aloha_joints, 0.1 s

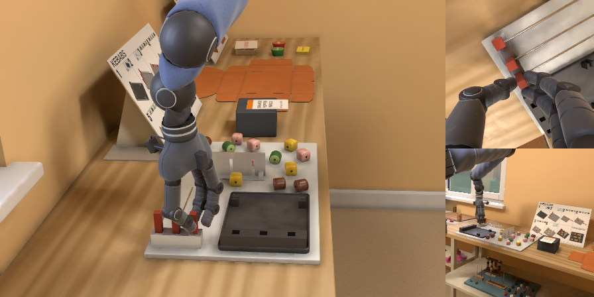R joints 109 -18 -117 83 -66 24 -67, 642 317 74, -3 -11 -99, -24 -96 11, 8, tips 0 -15 177, 15 16 178, -15 14 178. Torso joints 712. Base. Camera 147 1182 651, 41 -82 -40, -90 -43 -4
[1.905, -0.307, -2.041, 1.450, -1.147, 0.427, -1.161, 0.05, 0.000, -0.015, 0.177, 0.015, 0.016, 0.178, -0.015, 0.014, 0.178, 0.712, 0.000, 0.000, 0.000]

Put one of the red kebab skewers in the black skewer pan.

[1.905, -0.307, -2.041, 1.450, -1.147, 0.427, -1.161, 0.05, 0.000, -0.016, 0.177, 0.015, 0.017, 0.178, -0.015, 0.010, 0.178, 0.712, 0.000, 0.000, 0.000]
